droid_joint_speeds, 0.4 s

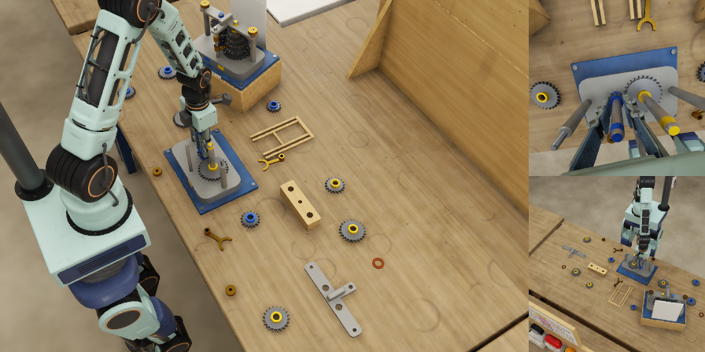R joints -27 35 1 126 -2 20 23, 364 176 85, -1 -1 -100, 10 -99 1, 26. Torso joints 451. Base. Camera 22 -751 1301, 30 50 -81, 86 -51 0

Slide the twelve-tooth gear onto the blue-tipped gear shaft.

[-0.01, 0.08, -0.01, -0.01, 0.00, -0.07, 0.00, 1.00, 0.000, 0.000, 0.000, 0.000]
